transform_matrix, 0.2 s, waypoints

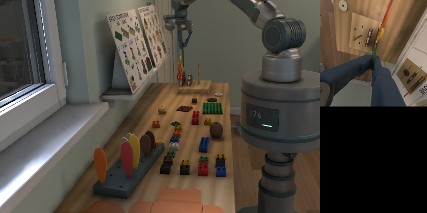R -156 -738 258, -14 -10 -99, 59 -81 0, 4. Base. Camera 1299 702 569, -63 -71 -31, -74 67 -4
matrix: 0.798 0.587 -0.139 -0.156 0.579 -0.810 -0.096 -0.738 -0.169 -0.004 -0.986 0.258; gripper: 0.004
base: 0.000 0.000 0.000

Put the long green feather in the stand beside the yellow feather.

matrix: 0.798 0.587 -0.138 -0.154 0.578 -0.810 -0.102 -0.741 -0.171 0.001 -0.985 0.250; gripper: 0.000
